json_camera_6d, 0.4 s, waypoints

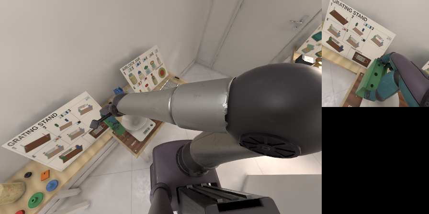R -252 79 550, -13 67 73, -80 -50 32, 82, tips 15 2 124, 21 103 125, 4 96 126, -13 95 121, -28 96 107. Base. Camera 777, 0 -54 -84
{"arm": {"position": [-0.252, 0.079, 0.550], "rotation": [-0.583, 0.546, -0.602, -0.802, -0.505, 0.319], "gripper": 0.082, "thumb": [0.015, 0.002, 0.124], "index": [0.021, 0.103, 0.125], "middle": [0.004, 0.096, 0.126], "ring": [-0.013, 0.095, 0.121], "little": [-0.028, 0.096, 0.107]}, "base": [0.000, 0.000, 0.000]}

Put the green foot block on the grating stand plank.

{"arm": {"position": [-0.249, 0.081, 0.560], "rotation": [-0.566, 0.554, -0.611, -0.814, -0.494, 0.306], "gripper": 0.067, "thumb": [0.016, 0.032, 0.123], "index": [0.021, 0.092, 0.128], "middle": [0.004, 0.086, 0.125], "ring": [-0.012, 0.091, 0.122], "little": [-0.028, 0.097, 0.107]}, "base": [0.000, 0.000, 0.000]}
